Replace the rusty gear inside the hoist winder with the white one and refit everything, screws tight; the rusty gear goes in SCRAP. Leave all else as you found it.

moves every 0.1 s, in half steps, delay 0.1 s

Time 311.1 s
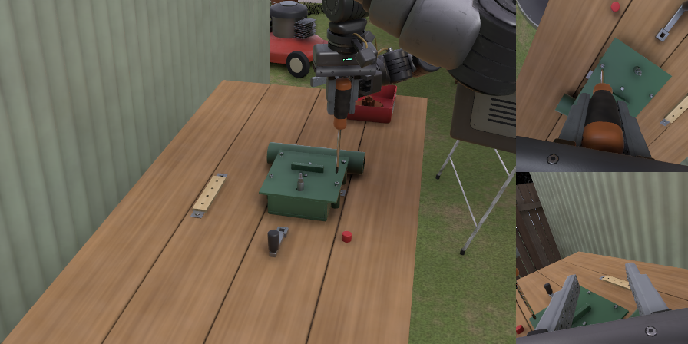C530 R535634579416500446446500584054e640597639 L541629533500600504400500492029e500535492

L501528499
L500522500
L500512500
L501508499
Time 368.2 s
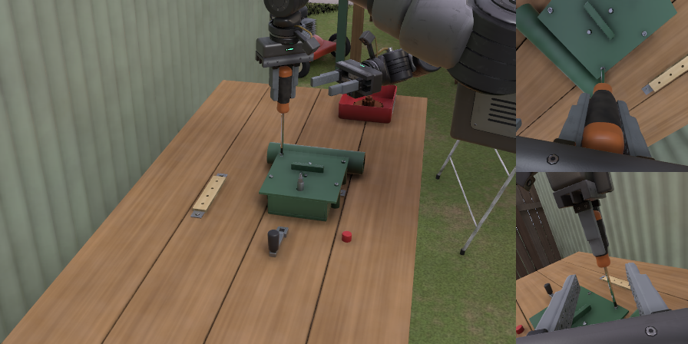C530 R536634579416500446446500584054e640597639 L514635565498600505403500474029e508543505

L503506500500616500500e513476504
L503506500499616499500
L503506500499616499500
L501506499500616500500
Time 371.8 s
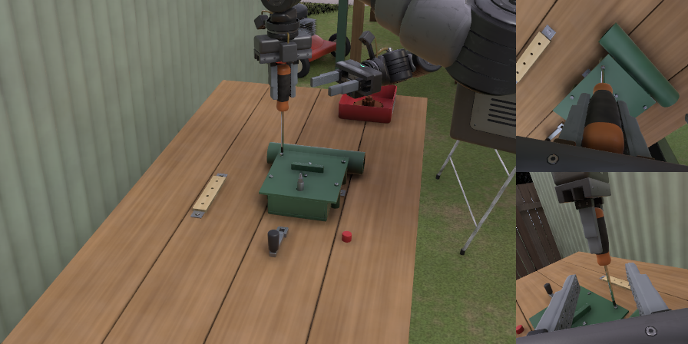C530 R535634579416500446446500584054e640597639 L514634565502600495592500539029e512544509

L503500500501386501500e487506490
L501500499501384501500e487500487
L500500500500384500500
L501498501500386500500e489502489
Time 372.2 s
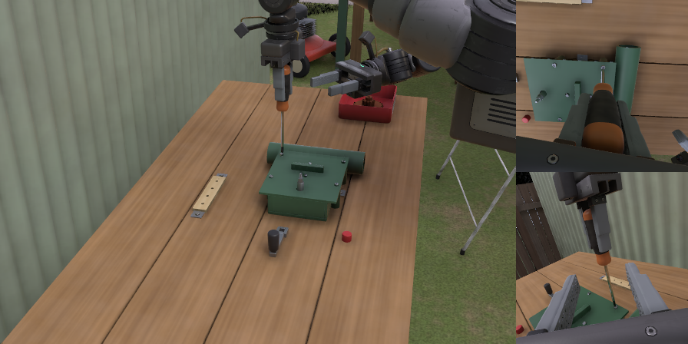C530 R535634579416500446446500584054e640597639 L515634565505600498532500595029e509545507

L499500501500388500500e489502489
L499498501500388500500e488498486
L500500500500386500500e490504490
L500500500500386500500e493502493
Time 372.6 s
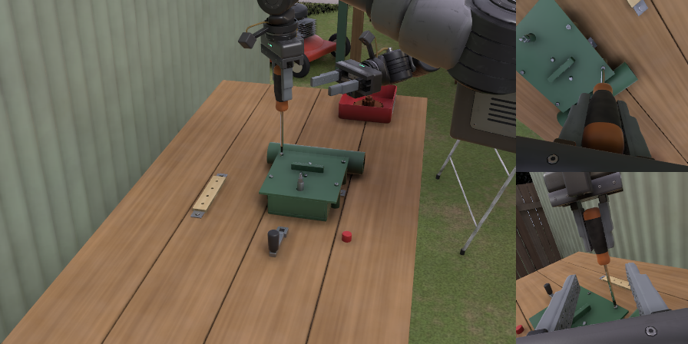C530 R535634579416500446446500584054e640597639 L514634565505600502452500588029e507546505

L499500501500384500500e497496494
L500500500500394500500
L500506500500432500500e497504497
L500512500500474500500
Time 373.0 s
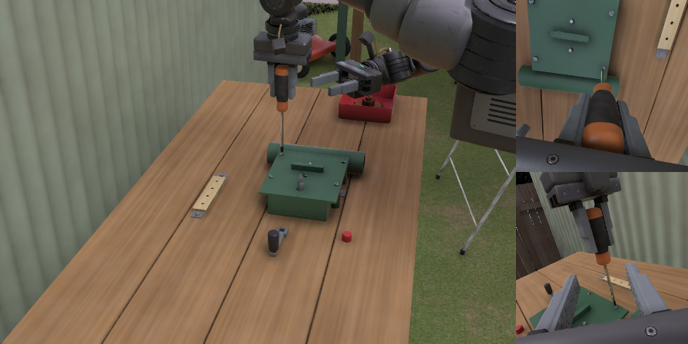C530 R535634579416500446446500584054e640597639 L514634565502600505403500525029e506546504

L500508500500496500500
hold
hold
L501504499501546499500
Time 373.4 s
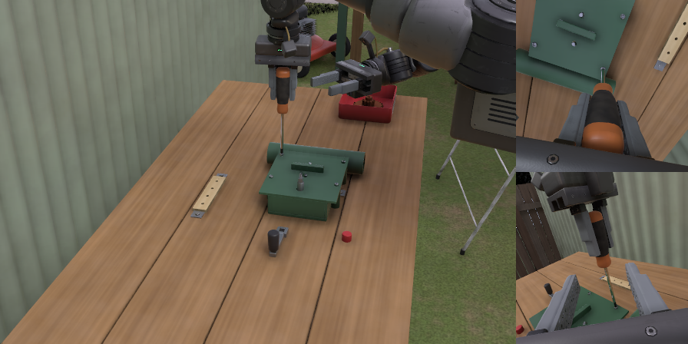C530 R535634579416500446446500584054e640597639 L514635565501600505401500514029e506547504

L501504499500592500500
L501504499500614500500
L501504499499616499500
L501504499499616499500e523472514
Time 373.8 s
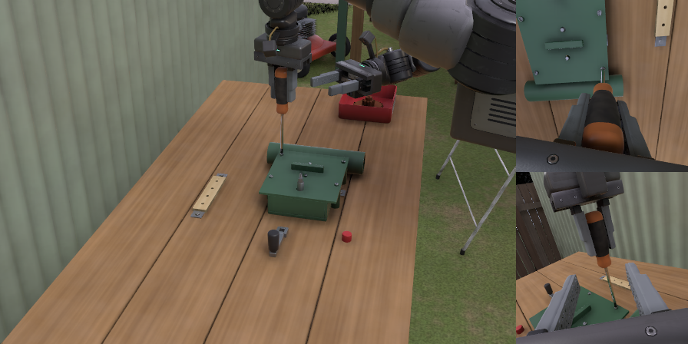C530 R535634579416500446446500584054e640597639 L514635565503600505415500553029e507544504

L503504500500616500500
L503504497500618500500
L501504499500618500500e523486517
L501504499499618499500e517496514
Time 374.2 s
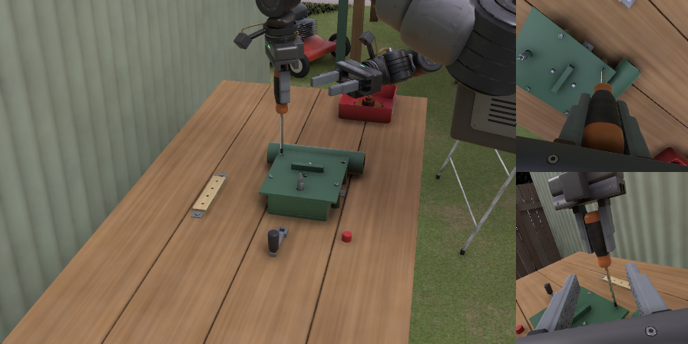C530 R536634579416500446446500584054e640597639 L514635565505600501492500600029e512538507

L501504499499616499500e512506514
L500504497500616500500e506506508
L500504497499616499500e506510508
L499504499499616499500e506506506
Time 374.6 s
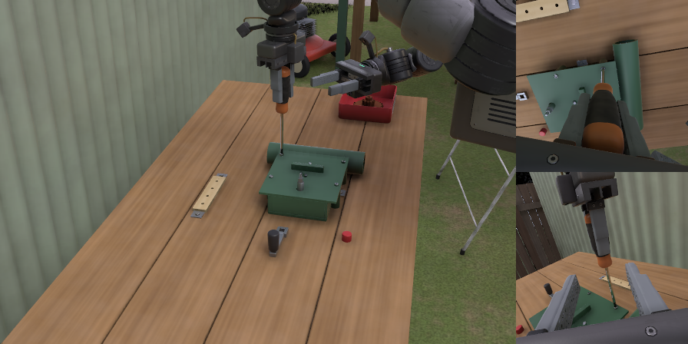C530 R535634579416500446446500584054e640597639 L514635565504600497561500579029e515538510

L499504499499616499500e507502507
L499504499499618499500e504502504
L500504500499616499500e501504501
L500504500499616499500e500502500
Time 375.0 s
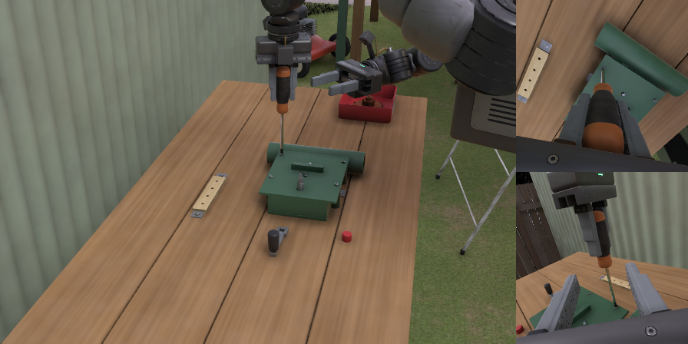C530 R536634579416500446446500584054e640597639 L514635565500600495600500508029e516538511

L500504500499616499500e497498497
L500504500499618499500e494498494
L500504500499618499500e493498493
L500504500499618499500
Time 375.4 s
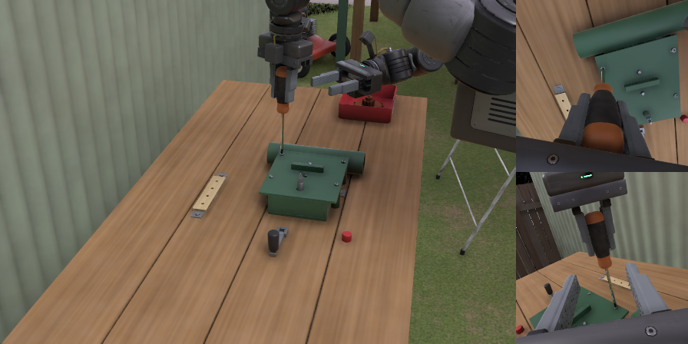C530 R536634579416500446446500584054e640597639 L514635565495600497565501424029e516538511

L500504500499608499500
L500498500499558499500
L500490500499498499500
L501490499499442499500
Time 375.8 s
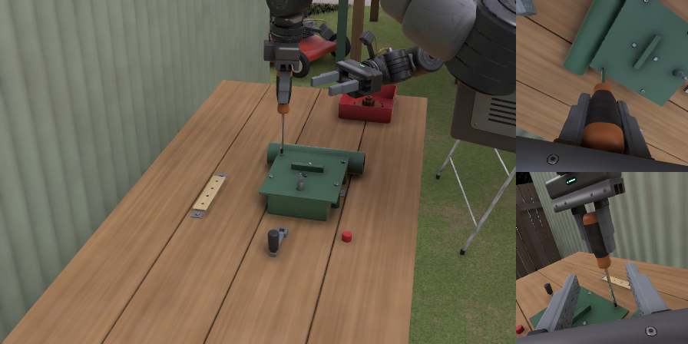C530 R536634579416500446446500584054e640597639 L514635565494600500505501400029e516535509

L500494497500406500500
L500498497501390501500
L500498497501386501500
L501500499500386500500
